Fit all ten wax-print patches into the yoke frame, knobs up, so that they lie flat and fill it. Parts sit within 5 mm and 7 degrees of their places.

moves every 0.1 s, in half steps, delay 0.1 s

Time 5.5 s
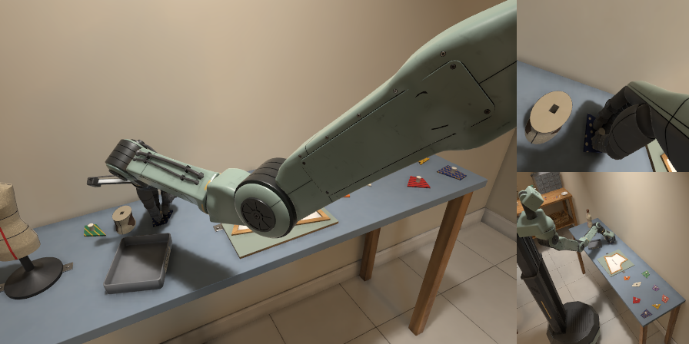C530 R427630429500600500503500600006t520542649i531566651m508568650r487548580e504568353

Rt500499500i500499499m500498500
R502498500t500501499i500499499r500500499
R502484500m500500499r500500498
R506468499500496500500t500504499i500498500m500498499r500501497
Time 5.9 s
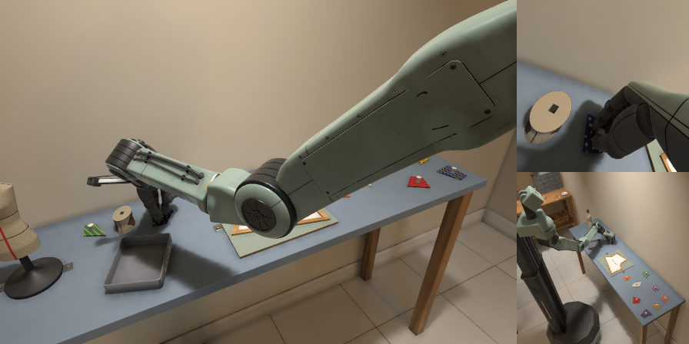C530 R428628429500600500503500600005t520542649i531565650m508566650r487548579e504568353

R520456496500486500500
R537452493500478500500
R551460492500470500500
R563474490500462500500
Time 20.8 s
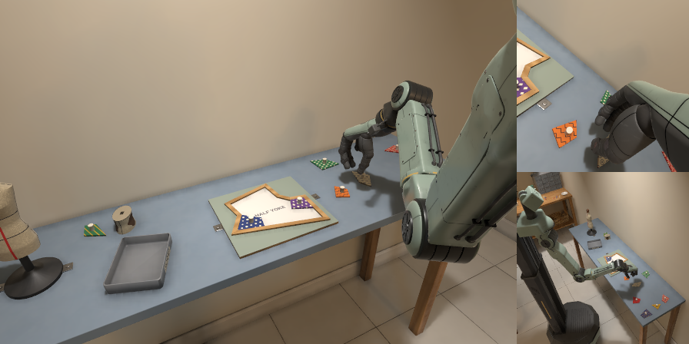C530 R575616458499600500458500591023t519535648i530577649m508577650r487548579e574588355

R619502537500532498500
R619500535500532496500
R619500535500532496500
R611500534500528498500
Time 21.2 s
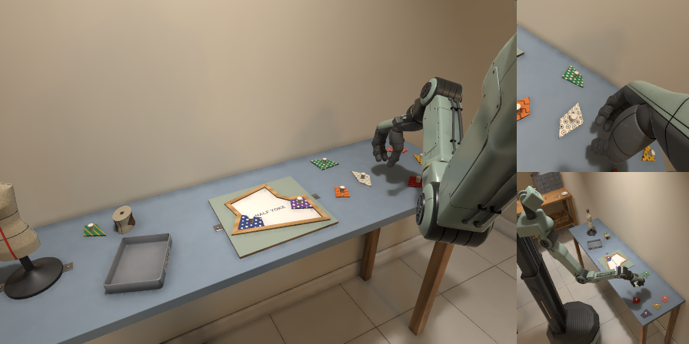C530 R598616465499600499479500598023t519535648i530577649m508577650r487548579e580585360

R600500531500526498500
R586500526502522498500
R566500520502518498500
R547502512500512498500
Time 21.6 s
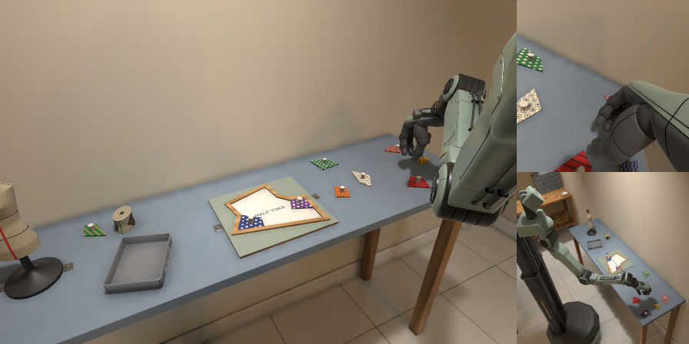C530 R620616472499600500499500600023t519535648i530577649m508577650r487548579e589579367

R531500509500508498500
R516500503500504498500
hold
hold
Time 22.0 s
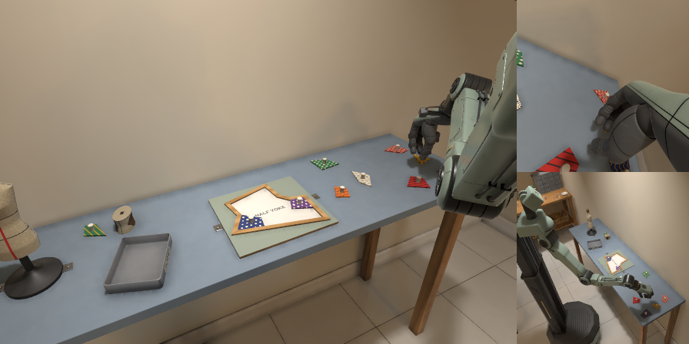C530 R624616473499600500503500600023t519535648i530577649m508577650r487548579e591578368

hold
hold
hold
R500498502e502512504
Re501524506
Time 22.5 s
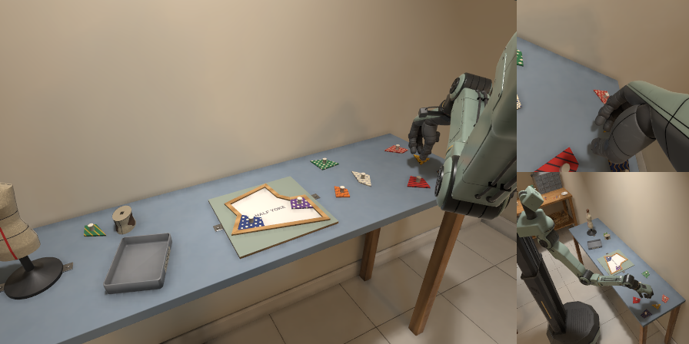C530 R624616473500600500502500600023t519535648i530577649m508577650r487548579e591579368

Re503528506
R500500500e503524506
Re501520506
hold
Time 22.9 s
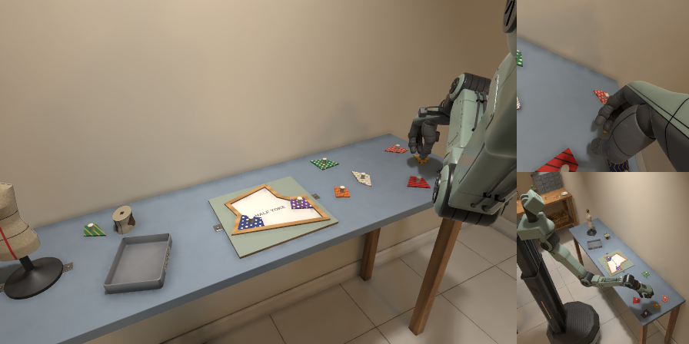C530 R624616473500600500502500600023t519535648i530577649m508577650r487548579e592585370

Re500506502
hold
hold
hold
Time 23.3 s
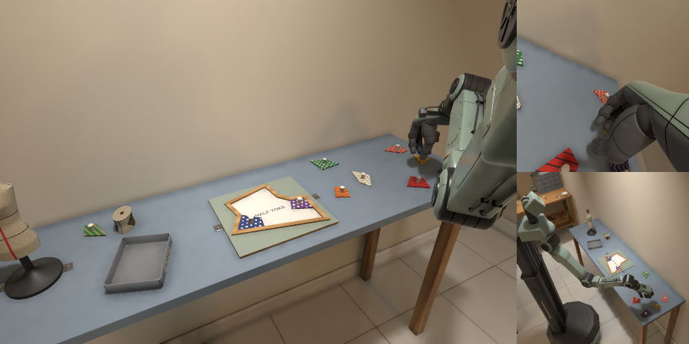C530 R624616473500600500503500600023t519535648i530577649m508577650r487548579e592585370

B503500500
B513500500
B526500500
B538500500
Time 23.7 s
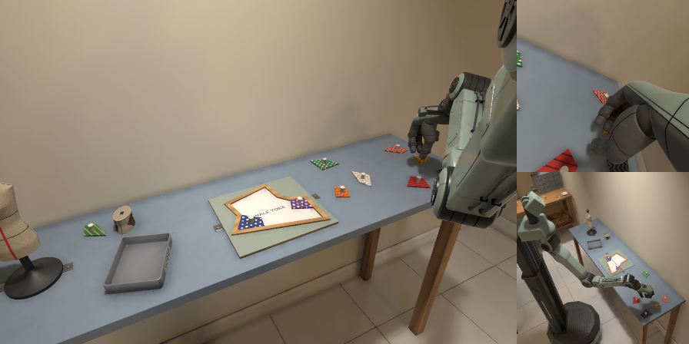C530 R624615476500600501503499600023t519535648i530577649m508577650r487548579e592585376

B546500500
B550500500
B551500500
B547500501
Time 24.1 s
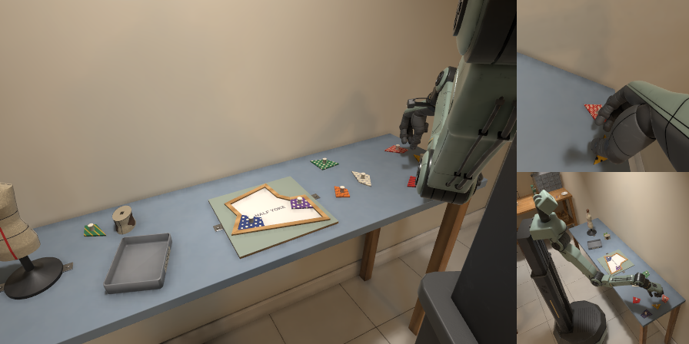C530 R625616495500600500502500600023t519535648i530577649m508577650r487548579e592585391

B539500501
B529500500
B515500500
hold
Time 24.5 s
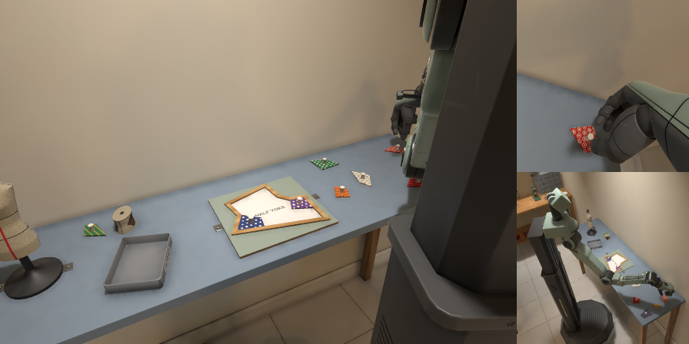C530 R625617514500600500502501600023t519535648i530577649m508577650r487548579e593585410

hold
hold
hold
hold
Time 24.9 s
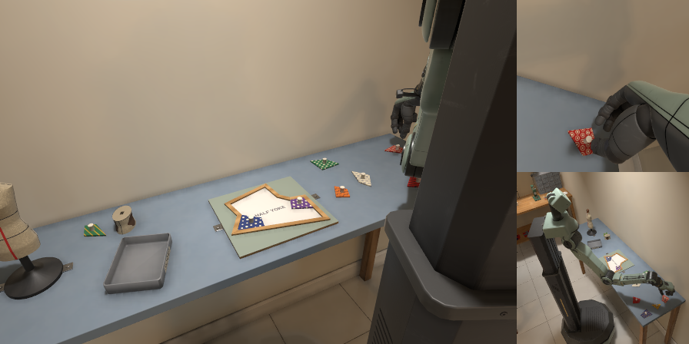C530 R625616513500600500502500600023t519535648i530577649m508577650r487548579e593585410

R500514502
R502526500
R502530500
R500526502
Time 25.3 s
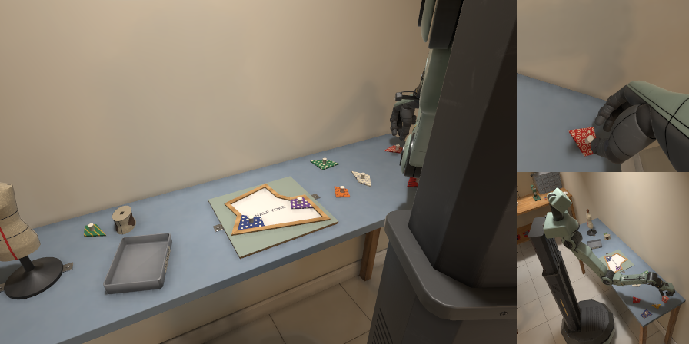C530 R625620514500600500502500600023t519535648i530577649m508577650r487548579e592586409

R500514502
hold
hold
hold
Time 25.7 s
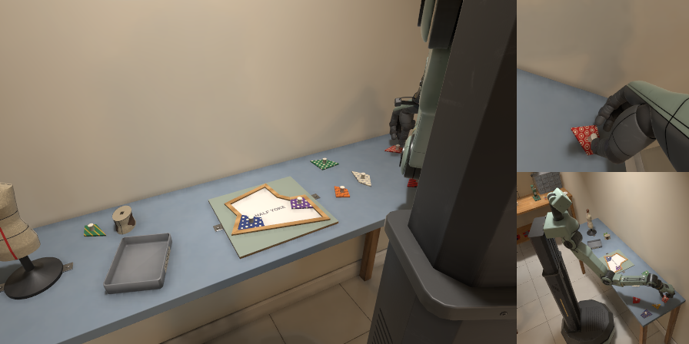C530 R625623514500600500502500600023t519535648i530577649m508577650r487548579e592586409

hold
R498512498
R498522496t500502500m500498500
R500528496t501500500m500499500
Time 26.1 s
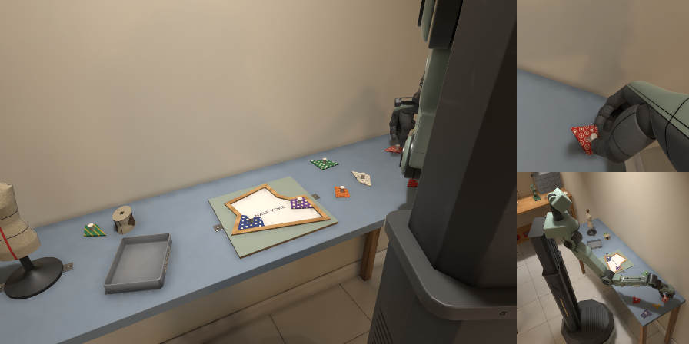C530 R625624513500600500502500600023t519535648i530577649m508577650r487548579e592587408

R502524500t501502500r500500499
R500518500t500501500m500499500r500500501
R498512500t500504500i500497500m500495500r500500501
Rt500504500
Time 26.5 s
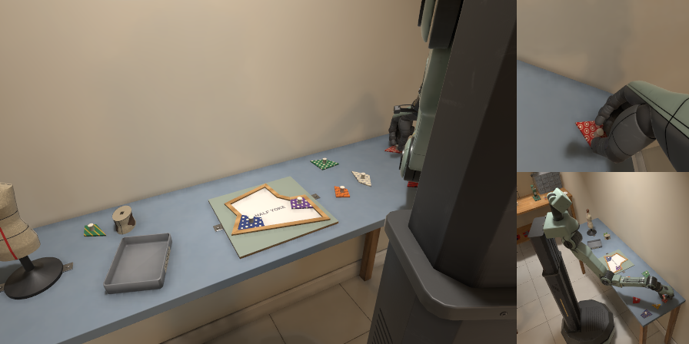C530 R625629513500600500502500600020t520537648i530577649m508576650r487548579e592587408

Rt500504500i500497500m500495500
Rt500504500i500497500m500495500
Rt500504500i500497500m500495500
Rt500504500i500497500m500495500
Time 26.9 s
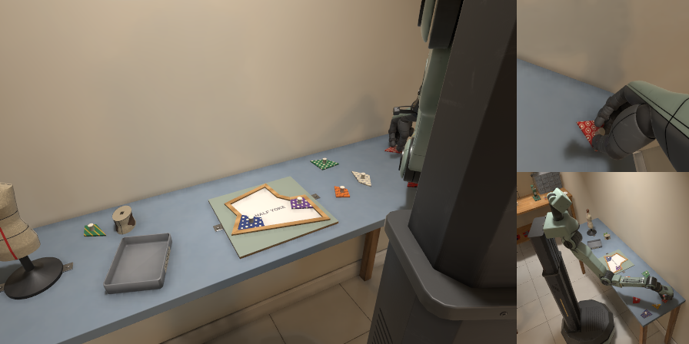C530 R625630513500600500502500600009t520542649i530573650m508568650r487548580e591587407

Rt500504500i500496500m500495500
R500496500t500499500m500496500
R498482500t500501499i500501500m500500499r500500499
R492466495500498498500r500500498
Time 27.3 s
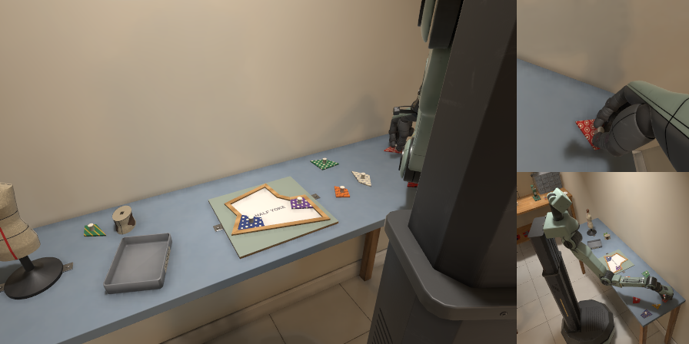C530 R625629513500600500502500600005t520543649i531570650m508563650r487548580e591587408

R475450486500492498500t500504500i500499500m500500499r500500497
R452446474500486500500t500503500m500499500
R427458461498478502500
R408476452498470502500
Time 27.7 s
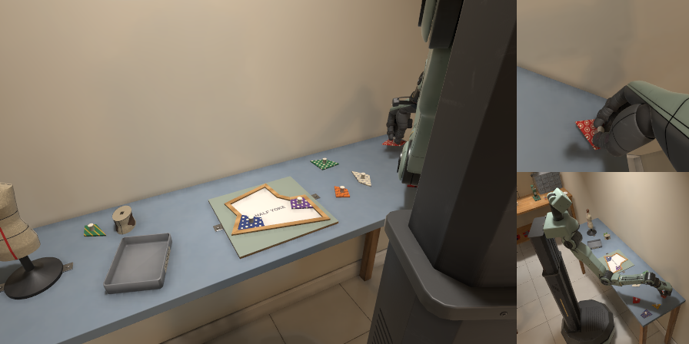C530 R618618509501600501495499600004t520545649i531571650m508564650r487548577e588590405

R396492447498466500500
R391498442498466500500
R389500442498466502500
R391502442498466502500
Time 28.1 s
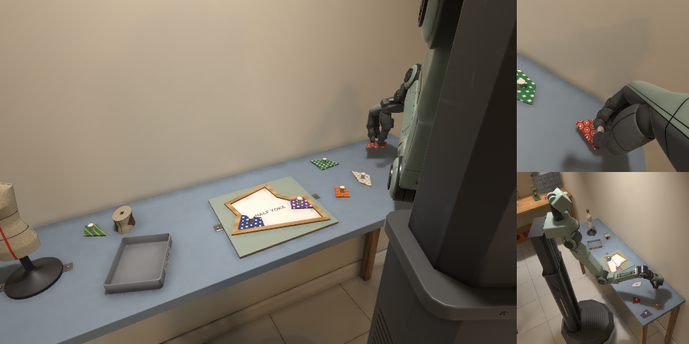C530 R595616497501600500470500596004t520545649i531571650m508564650r487548577e580596396

R391502442498466502500
R393502442498466502500
R393502442498464504500
R391502442498464504500
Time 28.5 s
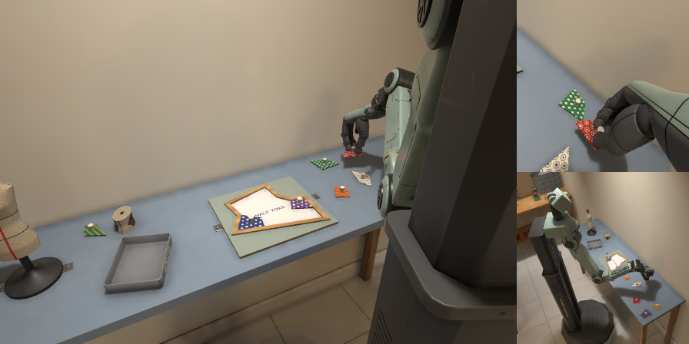C530 R574616486502600500450500587004t520545649i531571650m508564650r487548577e574599389

R389500442500466502500
R391500442500466502500
R391502442498466502500
R391502442498466502500
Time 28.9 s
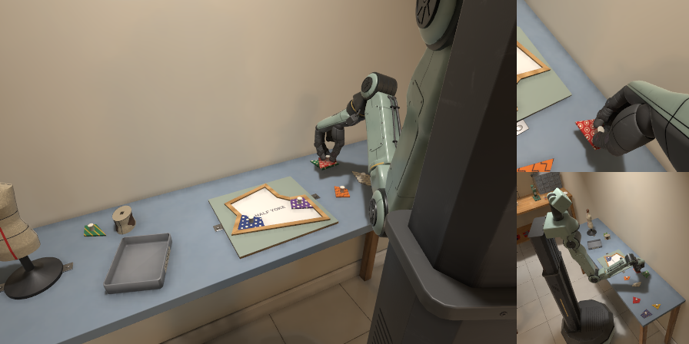C530 R551616473501600501429500571004t520545649i531571650m508564650r487548577e568602381

R391502442498464502500
R391500442498464502500
R391500442500466502500
R391500442500466502500
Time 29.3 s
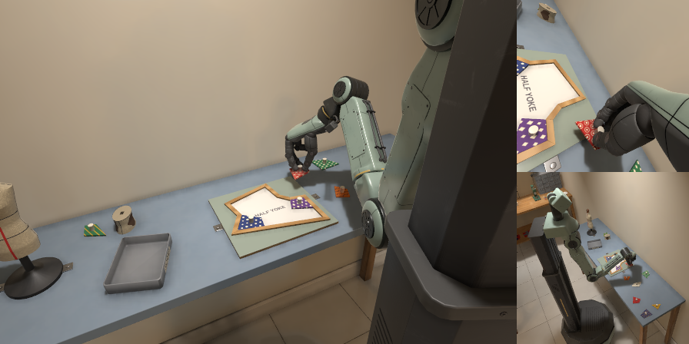C530 R524616459501600500412501547004t520545649i531571650m508564650r487548577e562603376

R391502442498466502500
R393502444498466504500
R400506449498468504500
R410514452500472502500
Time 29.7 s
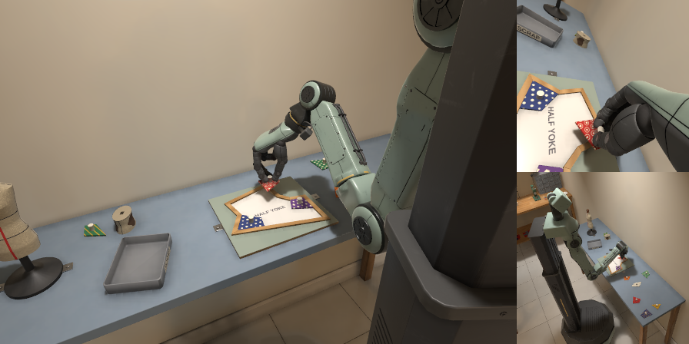C530 R501617446501600500403501524004t520545649i531571650m508564650r487548577e557603375

R429524462500478502500
R448532473498484502500
R469530485
R489526493500496502500
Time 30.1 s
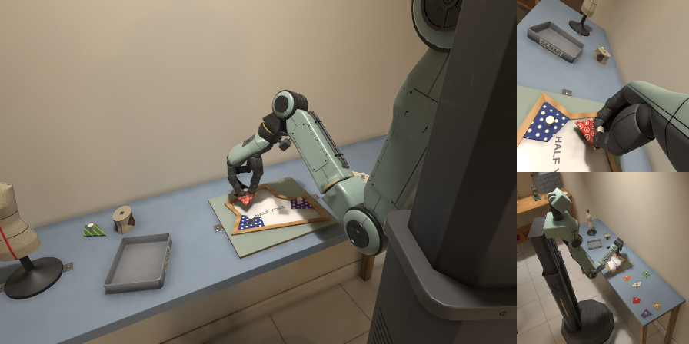C530 R487622439501600500400501509004t520545649i531571650m508564650r487548577e555603374

R498516498
hold
hold
R502504502500506502500
